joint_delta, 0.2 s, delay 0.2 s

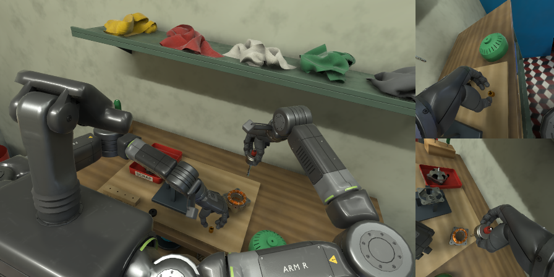R joints 129 63 -98 102 105 -70 6, 500 -263 254, 0 0 -100, 82 57 0, 34, tips 15 21 124, 24 69 125, 6 71 126, -10 43 56, -22 42 50. L joints 91 -2 -89 104 56 -67 50, 354 -205 53, 0 0 -100, -50 87 0, 24, tips 14 -27 124, 24 -66 126, 6 -66 125, -10 -40 66, -21 -39 60. Torso joints 200. Base. Camera -126 -300 711, 79 24 -56, 36 -93 11

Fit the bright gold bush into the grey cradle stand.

R501500500500500499500485t502523494i499489497m499488496r500499500l500500500 L480502483494477513500499t500500500m500500500r500500500l500500500 B500500500
